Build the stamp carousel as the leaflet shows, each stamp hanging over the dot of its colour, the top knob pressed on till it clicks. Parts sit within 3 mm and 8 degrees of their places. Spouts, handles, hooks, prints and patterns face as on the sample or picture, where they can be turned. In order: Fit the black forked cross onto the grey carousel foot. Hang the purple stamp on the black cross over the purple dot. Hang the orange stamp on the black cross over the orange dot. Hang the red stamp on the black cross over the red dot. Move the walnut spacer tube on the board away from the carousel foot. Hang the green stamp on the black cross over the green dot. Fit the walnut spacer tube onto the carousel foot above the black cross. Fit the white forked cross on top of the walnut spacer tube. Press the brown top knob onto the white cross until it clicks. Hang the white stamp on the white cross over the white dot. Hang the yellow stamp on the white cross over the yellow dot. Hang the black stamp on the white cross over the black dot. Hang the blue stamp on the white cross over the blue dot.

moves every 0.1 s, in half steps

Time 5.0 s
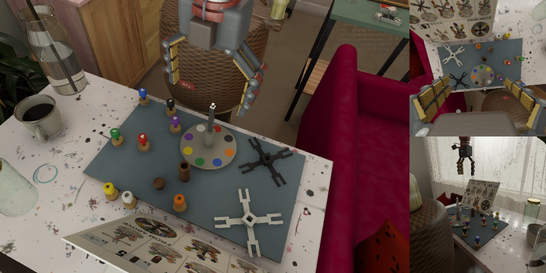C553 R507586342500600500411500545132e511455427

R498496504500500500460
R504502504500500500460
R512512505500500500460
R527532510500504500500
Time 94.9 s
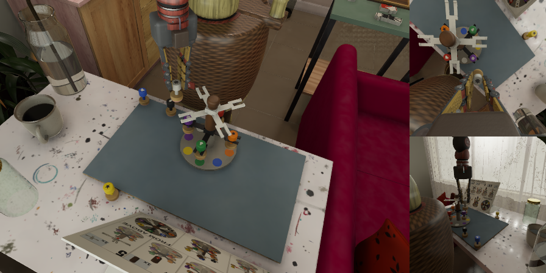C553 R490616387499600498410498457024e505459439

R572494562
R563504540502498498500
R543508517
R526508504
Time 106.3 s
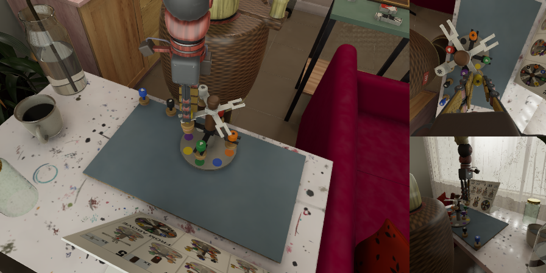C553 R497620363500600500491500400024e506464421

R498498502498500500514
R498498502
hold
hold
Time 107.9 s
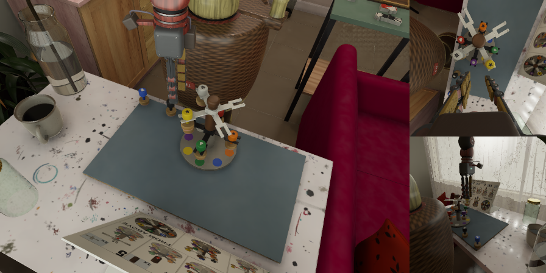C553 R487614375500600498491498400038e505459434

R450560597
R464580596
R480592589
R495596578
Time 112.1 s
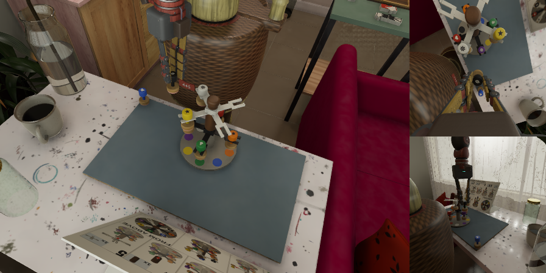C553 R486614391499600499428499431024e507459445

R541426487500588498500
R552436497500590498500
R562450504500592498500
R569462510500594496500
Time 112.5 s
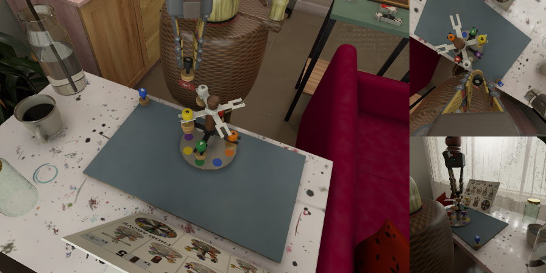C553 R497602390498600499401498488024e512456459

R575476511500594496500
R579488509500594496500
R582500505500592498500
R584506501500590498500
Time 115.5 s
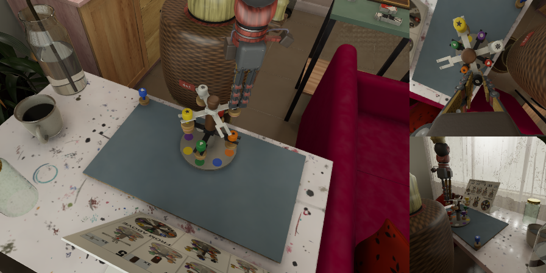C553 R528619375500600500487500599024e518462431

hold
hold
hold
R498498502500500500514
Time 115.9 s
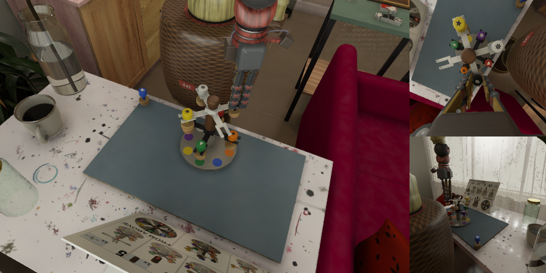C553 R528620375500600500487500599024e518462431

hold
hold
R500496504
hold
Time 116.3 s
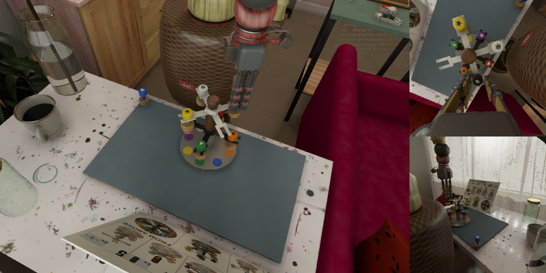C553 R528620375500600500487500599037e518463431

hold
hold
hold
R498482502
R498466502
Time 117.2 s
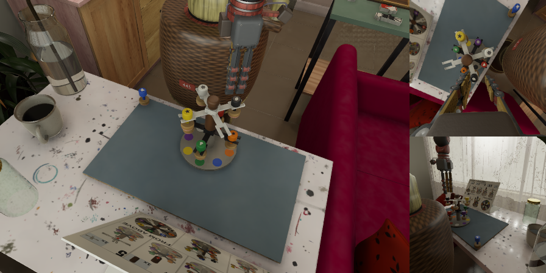C553 R522606379501600499487501599038e515458444

R413478558
R394498569
R384520569
R384540567
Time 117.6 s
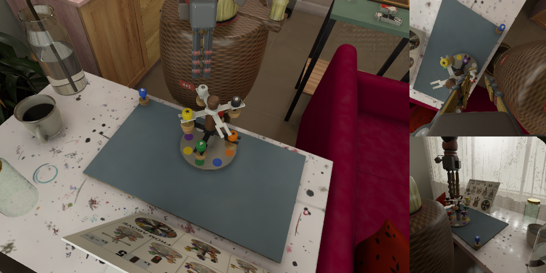C553 R500608391502600499487501599038e512456455

R390564559
R395580555
R399586554500500504500
R401586556
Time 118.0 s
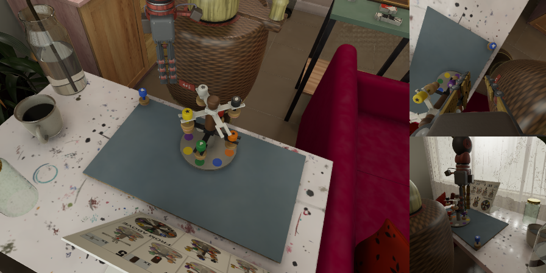C553 R478624401502600499487501599038e503461444

R405584556
R409582554
R423570547
R440558538
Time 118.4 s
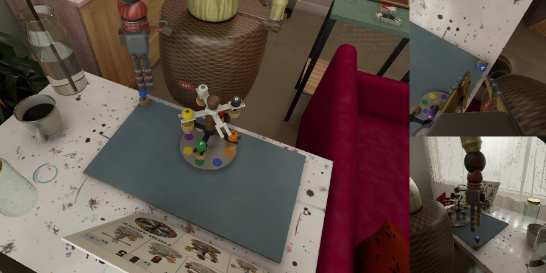C553 R461640411501600499487501599038e485471433

R462540526
R481528517
R493512508
hold
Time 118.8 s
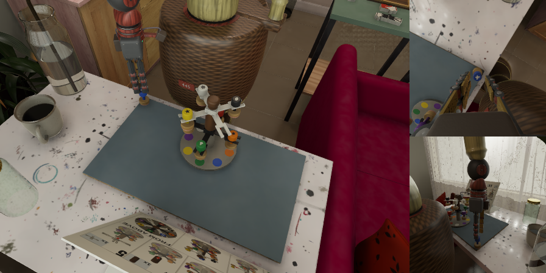C553 R457645413500600500487500599038e477475431

hold
hold
R500506500
R502514500
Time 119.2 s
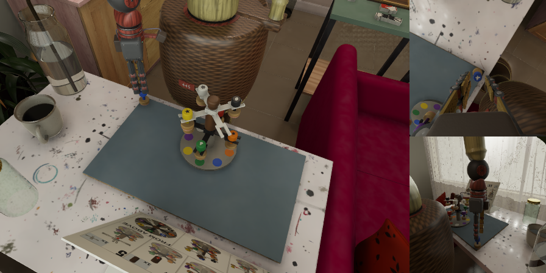C553 R457646413500600500487500599038e477476431

R502524500
R500526500
R500522502
R500514504
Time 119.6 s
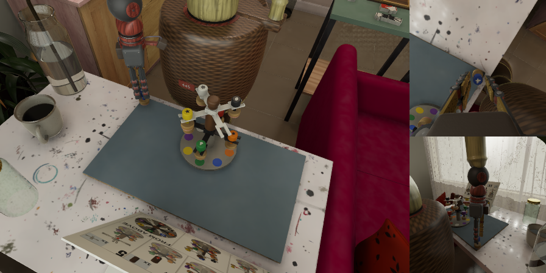C553 R457652413500600500487500599038e473480427

R500504502
hold
hold
R500498502498500500483
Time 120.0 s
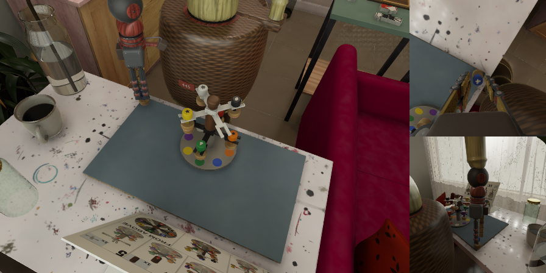C553 R457652413500600500487500599038e473481427

hold
R500498502500500500500
hold
hold
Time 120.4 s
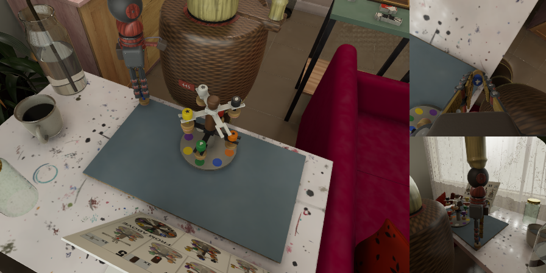C553 R457652413500600499487501599024e472481427

hold
hold
R502498502500500500495
hold
hold
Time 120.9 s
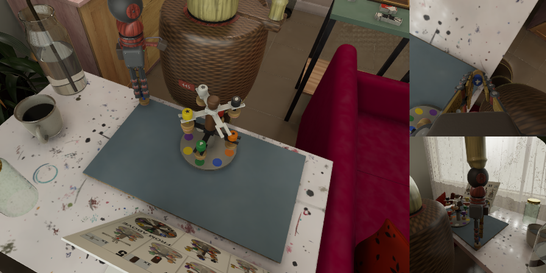C553 R457652413500600499487501599024e472481427

hold
hold
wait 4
R502498500
hold
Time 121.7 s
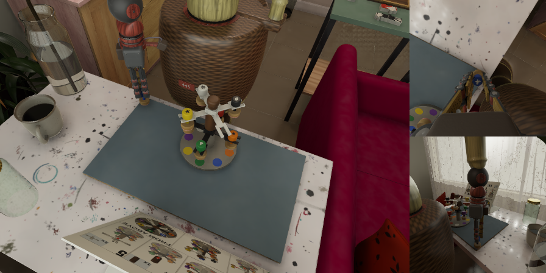C553 R457652413500600499487500599024e472481427

hold
hold
R502488502
R504476498
R509460479500496500500
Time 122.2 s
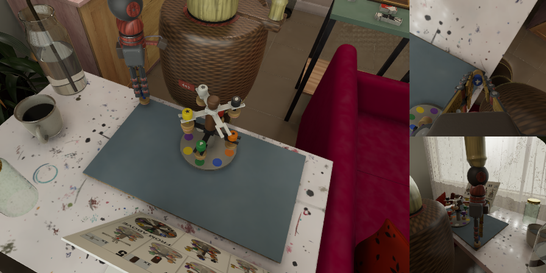C553 R457650413500600499487500599024e474479428

R515452457500490500500
R522446430500472500500
R527444414500454498500
R528448408500436498500
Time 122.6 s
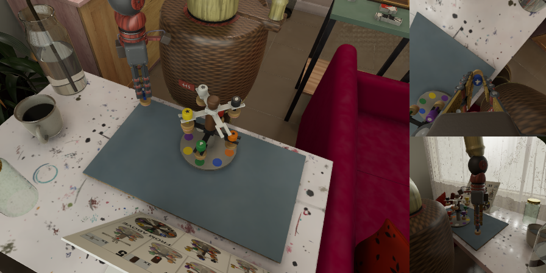C553 R461640400499600500469500595024e484472427

R526454410498424498500
R523460416498416498500
R519464423498412498500
R519468425498410498500
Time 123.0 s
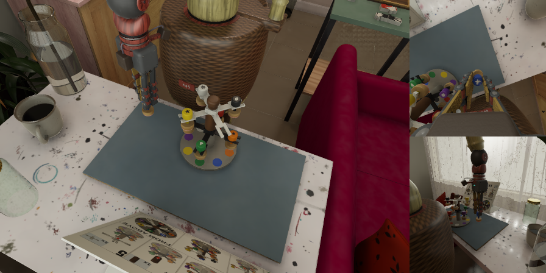C553 R467632382499600500422499562024e491470424

R519470427498408498500
R522472428500406498500
R522474432500404498500
R524474434498404498500
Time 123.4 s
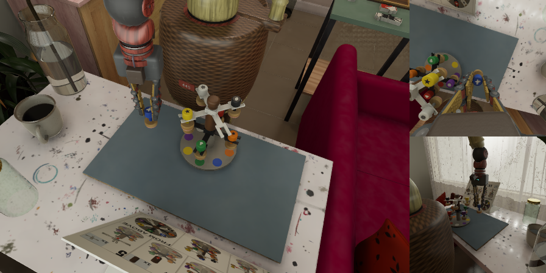C553 R472626367500600501400500500024e494469419

R526474434498406498500
R532476438498406498500
R536476440498406498500
R544476443498406498500
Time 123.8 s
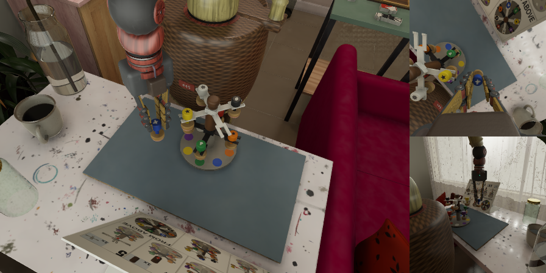C553 R478622355500600500418500443024e498470415

R551478447498406500500
R561480454498408500500
R570482462498410498500
R580486471500414498500
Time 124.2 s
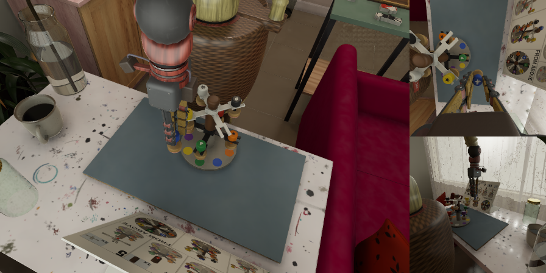C553 R492618343500600500479500402024e504470412

R587488476500418498500
R595492488500428498500
R598494498498440498500
R589498508498458498500
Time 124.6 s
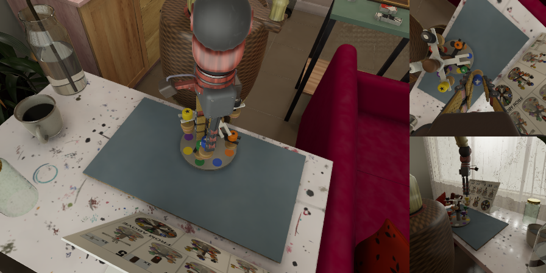C553 R511617340499600500531500405024e512470411

R571500516500476498500
R545504519500490498500
R523504519
R507502514500500498500
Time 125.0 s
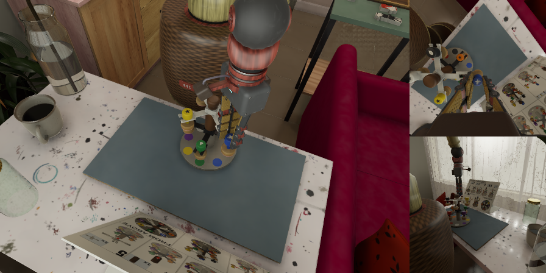C553 R522618342499600500542500409024e517469412

hold
hold
hold
hold
hold
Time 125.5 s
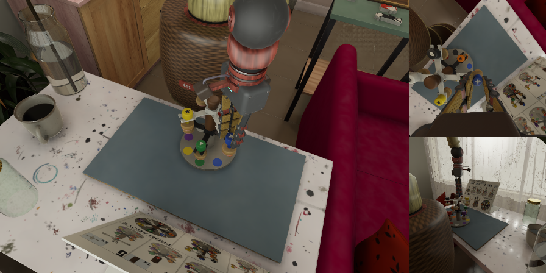C553 R523618343500600500542500409024e517469412

R498496504
R496496504
hold
hold
hold
R500496502
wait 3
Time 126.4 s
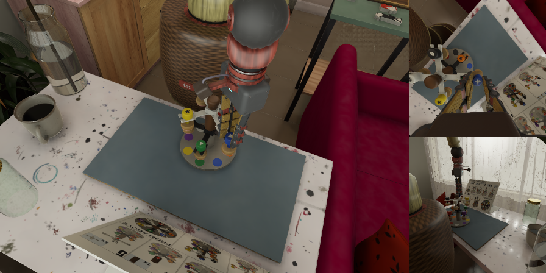C553 R522618343500600500542500409024e516469412

R497496512
R494496524498500500500
R488496533
R486496537
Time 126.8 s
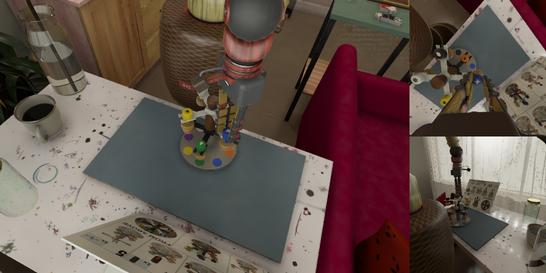C553 R521618348500600499542499409024e516468415

R486498535
R490500531
R493504520
R497506510
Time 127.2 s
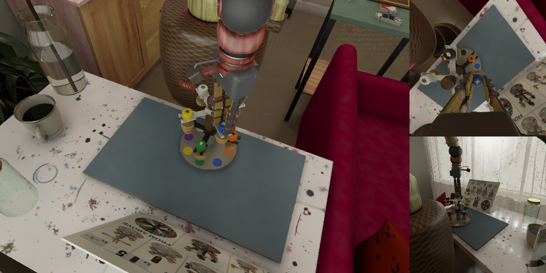C553 R519619353500600499542499409024e515467418

hold
R498500504
hold
hold
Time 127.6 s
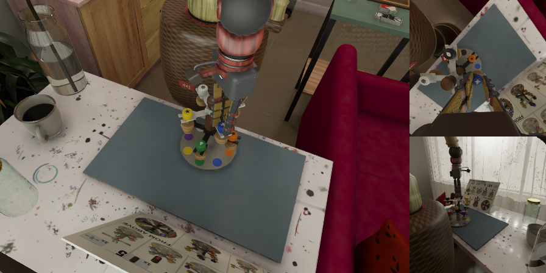C553 R519620353500600499542499409024e515467418

R500496502500500500514
hold
hold
hold
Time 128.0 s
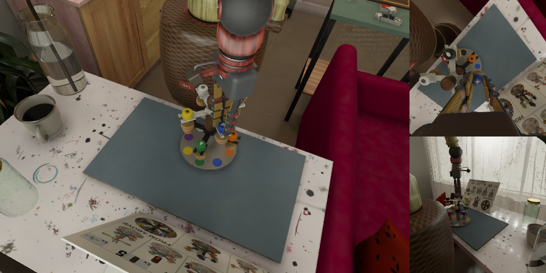C553 R519620353500600499542499409025e515467418

hold
hold
hold
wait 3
R498486504
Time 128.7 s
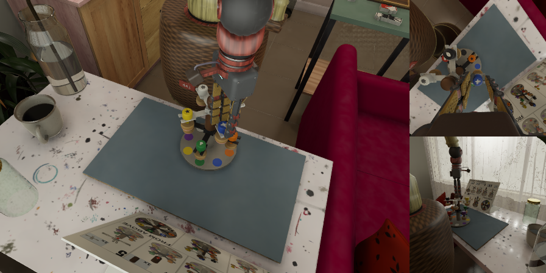C553 R519620353500600499542499409038e515467418

R498472504
R498452506
R497438510500500500540
R493424516500500500540
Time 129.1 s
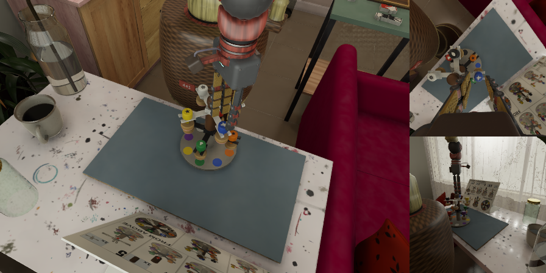C553 R518611354500600499542499409038e514464424

R492420525500500500540
R490424525500500500540
R491436523500500500540
R493456516502500500540
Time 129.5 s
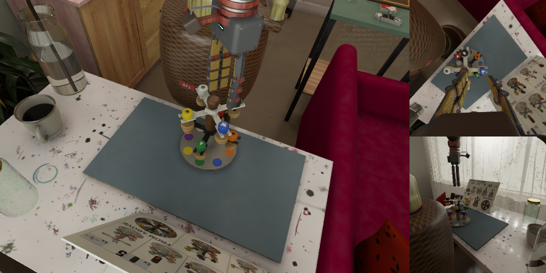C553 R517596358500600498542498409056e513458438

R497472510502500500540
R498486504502500500535
hold
hold
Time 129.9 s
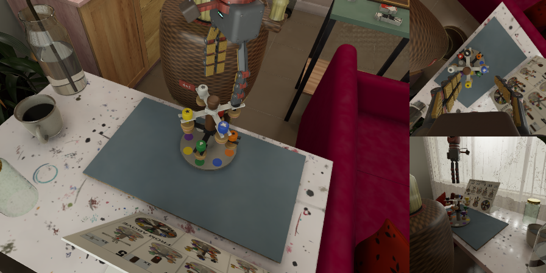C553 R516593359500600499542499409092e513457441

R498496504
hold
hold
hold
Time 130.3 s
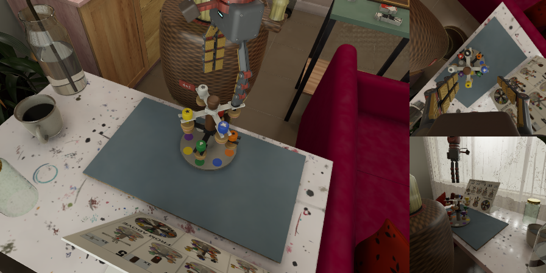C553 R516593360500600499542499409100e513457441

hold
hold
hold
hold
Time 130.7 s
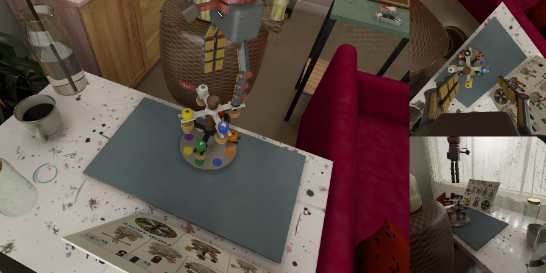C553 R516593359500600499542499409100e513457441

hold
hold
hold
hold
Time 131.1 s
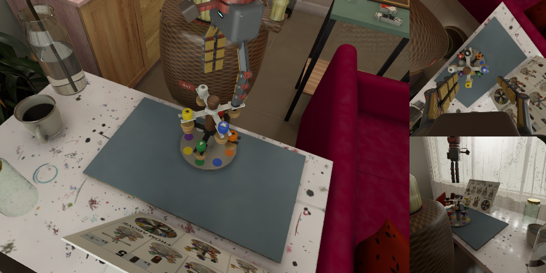C553 R516593359500600499542499409100e513457441

done
